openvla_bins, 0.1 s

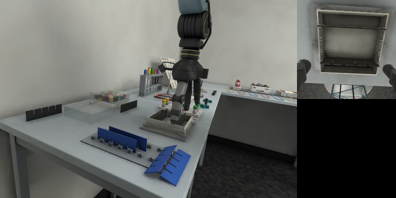R 117 40 575, -10 97 24, 43 -18 88, 138, tips 0 -80 177, 30 126 155, 0 81 179, -30 126 155. Camera 235, 9 -97 -23

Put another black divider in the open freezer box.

112 123 127 129 110 123 233 128 128 128 128 128 128 128 128 128 128 128 128
